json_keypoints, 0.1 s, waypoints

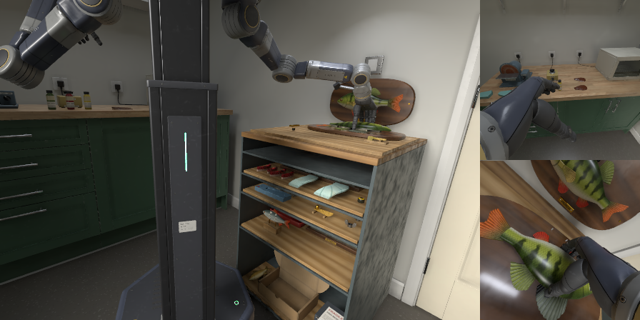R 91 -772 907, 0 -1 -100, 47 -88 1, 89, tips 16 -6 125, 21 98 126, 4 98 125, -13 96 122, -27 94 107. L 399 323 1207, 51 -39 -76, -77 -61 -20, 96, tips 15 12 123, 21 -106 124, 4 -106 125, -13 -107 122, -28 -104 102. Base. Camera -754 39 1010, 92 -29 -26, -29 -96 4
{"right": {"points": [91.5, -770.8, 1026.8, 65.5, -724.2, 906.3, 116.5, -820.4, 907.3], "thumb": [15.8, -5.8, 124.6], "index": [21.0, 98.1, 125.9], "middle": [4.2, 98.0, 125.1], "ring": [-12.6, 96.3, 121.7], "little": [-27.1, 94.2, 107.3]}, "left": {"points": [337.7, 370.5, 1298.2, 354.8, 288.1, 1194.8, 443.8, 358.6, 1218.5], "thumb": [15.0, 12.0, 123.1], "index": [21.1, -105.6, 124.2], "middle": [4.0, -106.2, 125.3], "ring": [-12.6, -106.9, 121.5], "little": [-28.2, -104.4, 102.2]}, "base": [0.0, 0.0, 0.000]}

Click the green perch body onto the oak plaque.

{"right": {"points": [90.7, -771.7, 1016.8, 68.4, -730.8, 896.6, 113.6, -813.8, 897.1], "thumb": [20.8, 68.6, 107.7], "index": [19.7, 58.6, 124.9], "middle": [4.0, 76.3, 124.2], "ring": [-11.6, 86.7, 122.1], "little": [-27.4, 95.8, 107.2]}, "left": {"points": [338.3, 365.7, 1300.3, 355.6, 283.7, 1196.7, 444.6, 354.1, 1220.7]}, "base": [-0.2, 0.5, 0.000]}
